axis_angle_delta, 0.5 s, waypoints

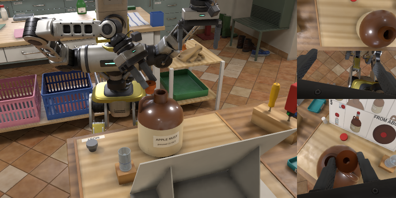R 457 133 289, 39 54 -74, 81 -58 1, 41. L 376 307 377, 0 0 -100, 0 -100 0, 110. Base. Camera 1262 85 700, -86 5 -51, 7 100 -2

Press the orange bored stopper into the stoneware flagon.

right position: -2.9 3.9 -1.3; rotation: 0.04 -0.14 0.99 1.7; gripper: 3.0
left position: 0.0 0.0 0.0
base: 0.0 0.0 0.0
